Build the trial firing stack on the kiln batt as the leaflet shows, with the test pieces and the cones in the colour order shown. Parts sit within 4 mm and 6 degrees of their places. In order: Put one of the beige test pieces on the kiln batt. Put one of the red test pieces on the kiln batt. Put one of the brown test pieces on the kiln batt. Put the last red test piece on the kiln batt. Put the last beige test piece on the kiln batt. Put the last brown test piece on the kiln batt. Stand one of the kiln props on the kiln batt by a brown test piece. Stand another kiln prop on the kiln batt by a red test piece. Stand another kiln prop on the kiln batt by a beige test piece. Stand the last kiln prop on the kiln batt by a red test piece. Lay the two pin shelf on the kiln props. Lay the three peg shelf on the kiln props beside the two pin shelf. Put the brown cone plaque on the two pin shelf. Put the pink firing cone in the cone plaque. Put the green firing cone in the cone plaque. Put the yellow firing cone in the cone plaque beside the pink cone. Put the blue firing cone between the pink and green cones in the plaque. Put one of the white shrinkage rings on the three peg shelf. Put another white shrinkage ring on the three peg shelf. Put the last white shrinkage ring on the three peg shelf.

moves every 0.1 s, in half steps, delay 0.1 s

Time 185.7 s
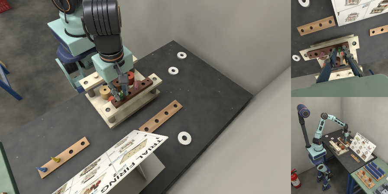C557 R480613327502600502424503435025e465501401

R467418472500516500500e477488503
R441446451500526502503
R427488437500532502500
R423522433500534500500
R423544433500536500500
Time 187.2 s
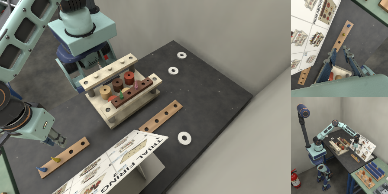C557 R430624283500600501401500514028e460526358

R471536474
R486518486498502500500
hold
hold
hold
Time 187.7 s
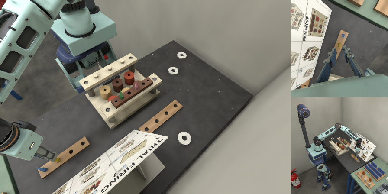C557 R422632276500600501402500522028e456533351

hold
R500514498
R500530498
R500546498
R498552500
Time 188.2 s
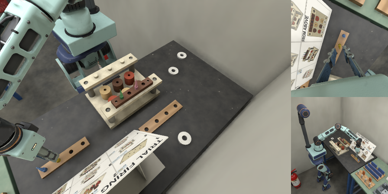C557 R422635276500600500402500522028e456535350

R498548502e507524491
R500538500498500500500
R500528500
R500518500
R498508500
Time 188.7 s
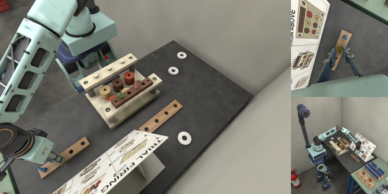C557 R422646276500600500402500521028e457540347

R500502500
hold
R500500500500500500472
hold
R500502500
hold
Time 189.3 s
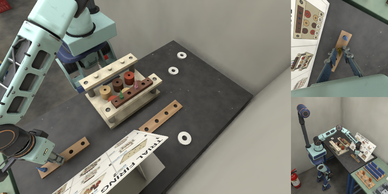C557 R422648276500600500402500521021e456541347

hold
hold
hold
hold
R500480500
